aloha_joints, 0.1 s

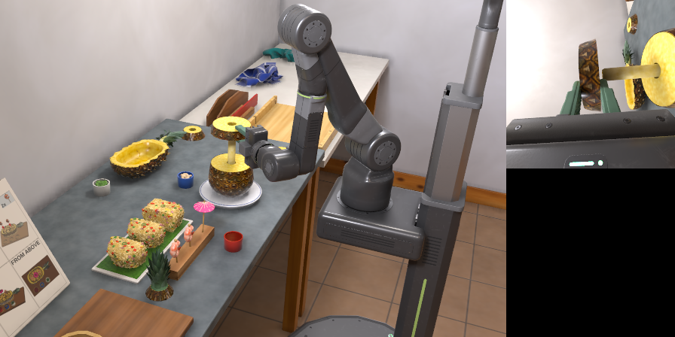R joints -47 43 133 -93 90 -94, 433 76 1084, 76 -65 0, 0 0 -100, 26. Torso joints 513. Base. Camera -130 1545 1807, 29 -83 -47, -93 -35 4
[-0.814, 0.746, 2.318, -1.625, 1.562, -1.648, 0.23, 0.513, 0.000, 0.000, 0.000]

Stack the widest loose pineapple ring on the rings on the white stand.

[-0.818, 0.797, 2.320, -1.622, 1.571, -1.595, 0.14, 0.514, 0.000, 0.000, 0.000]
